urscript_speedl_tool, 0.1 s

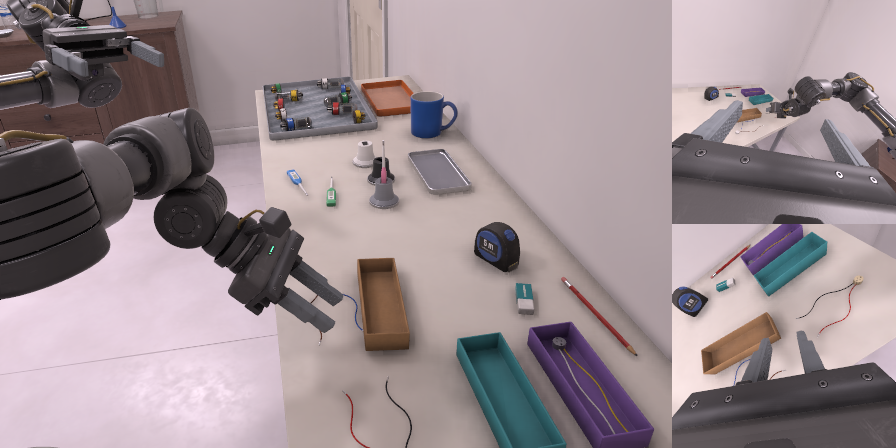R -37 464 560, 72 68 -9, -23 12 -97, 36. L -325 210 829, 74 13 -66, -65 -14 -75, 110. Camera 555, -3 52 86, 100 6 0

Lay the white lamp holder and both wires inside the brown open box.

speedl(in_tool([-0.040, -0.087, 0.041, -0.51, -0.05, 0.29]), a=5) # right
rq_move(172) # right
speedl(in_tool([0.000, 0.000, 0.000, 0.00, 0.00, 0.00]), a=5) # left
rq_move(0) # left
